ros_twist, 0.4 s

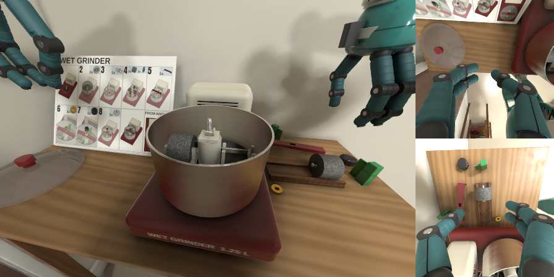R 437 -283 187, -3 -14 -99, -98 18 0, 73, tips 0 -46 145, 12 45 146, -12 45 147. L 438 243 244, 1 0 -100, -21 -98 0, 22, tips 0 20 146, 12 -19 147, -12 -19 146. Base. Head -2 32. Camera 197 -4 276, 85 -4 -53, -4 -100 0

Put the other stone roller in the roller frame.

right_twist: {linear: {x: 0.002, y: -0.047, z: -0.169}, angular: {x: -0.05, y: 0.00, z: 0.02}}
right_gripper: {position: 0.074}
right_thumb: {thumb_x: 0.000, thumb_y: 0.000, thumb_z: 0.000}
right_index: {index_x: 0.000, index_y: 0.000, index_z: 0.000}
right_middle: {middle_x: 0.000, middle_y: 0.000, middle_z: 0.000}
left_twist: {linear: {x: 0.000, y: 0.000, z: 0.000}, angular: {x: 0.00, y: 0.00, z: 0.00}}
left_gripper: {position: 0.022}
left_thumb: {thumb_x: 0.000, thumb_y: 0.000, thumb_z: 0.000}
left_index: {index_x: 0.000, index_y: 0.000, index_z: 0.000}
left_middle: {middle_x: 0.000, middle_y: 0.000, middle_z: 0.000}
cmd_vel: {linear: {x: 0.000, y: 0.000}, angular: {z: 0.000}}
head: {pan: 0.00, tilt: 0.00}
